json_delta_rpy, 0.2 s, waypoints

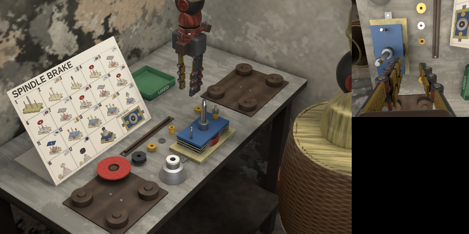R 505 -148 183, 1 0 -100, 91 -41 1, 34. Base. Camera 223 1225 1072, 19 -79 -58, -97 -22 -1

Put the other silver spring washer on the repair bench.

{"arm": {"position": {"x": -47.6, "y": -13.5, "z": 8.4}, "rotation": {"roll": 0.0, "pitch": 0.4, "yaw": 0.0}, "grip": 0.27}}
